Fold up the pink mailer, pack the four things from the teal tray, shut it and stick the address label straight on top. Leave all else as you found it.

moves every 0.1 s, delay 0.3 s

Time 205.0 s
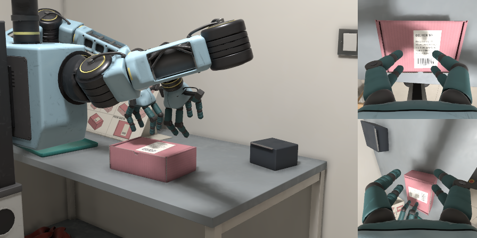C512 R506574591530586541449551431063t519460631i519540631m481540631r481460631e524514502 L473587632513598517581500441056t519537631i519464631m481461631r481538631e393507639

L465483528
L478489518
L488494509
hold
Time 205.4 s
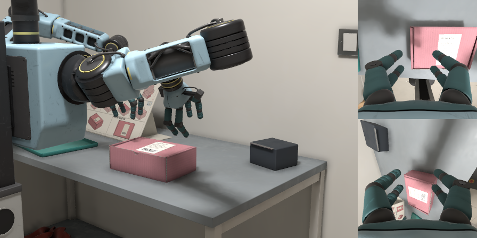C512 R506574591530586541449551431063t519460631i519540631m481540631r481460631e524514502 L455576647513598517581499441057t519537631i519463631m481463631r481537631e374503643

hold
hold
hold
hold
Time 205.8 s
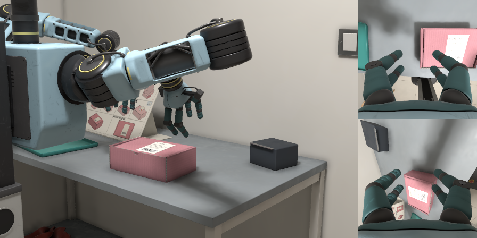C512 R506574591530586541449551431063t519460631i519540631m481540631r481460631e524514502 L450573652513598517581500441057t519537631i519463631m481463631r481537631e368503644

hold
L499500500
hold
hold
